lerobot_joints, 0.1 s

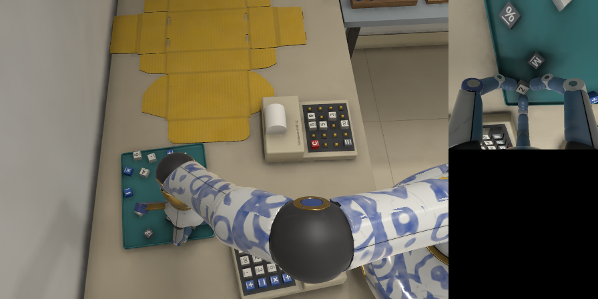R joints -22 68 -48 93 64 50 64, 550 -93 10, 0 0 -100, -45 -89 0, 25, tips 0 -21 132, 18 10 133, -18 10 133. Torso joints 593. Base. Camera 453 251 974, 2 -48 -88, -100 4 -4
{"j1.pos": -21.6, "j2.pos": 67.9, "j3.pos": -47.6, "j4.pos": 93.2, "j5.pos": 63.6, "j6.pos": 49.7, "j7.pos": 63.5, "grip.pos": 18, "thumb_x.pos": 0.0, "thumb_y.pos": -20.6, "thumb_z.pos": 132.4, "index_x.pos": 17.8, "index_y.pos": 10.3, "index_z.pos": 132.7, "middle_x.pos": -18.1, "middle_y.pos": 10.2, "middle_z.pos": 132.8, "t1.pos": 593.0, "forward.pos": 0.0, "left.pos": 0.0, "turn_left.pos": 0.0}

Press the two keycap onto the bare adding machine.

{"j1.pos": -21.6, "j2.pos": 67.9, "j3.pos": -47.6, "j4.pos": 93.2, "j5.pos": 63.6, "j6.pos": 49.7, "j7.pos": 63.5, "grip.pos": 12, "thumb_x.pos": 0.0, "thumb_y.pos": -15.6, "thumb_z.pos": 132.4, "index_x.pos": 13.8, "index_y.pos": 7.3, "index_z.pos": 132.7, "middle_x.pos": -13.1, "middle_y.pos": 8.2, "middle_z.pos": 132.8, "t1.pos": 592.9, "forward.pos": 0.0, "left.pos": -0.1, "turn_left.pos": 0.0}
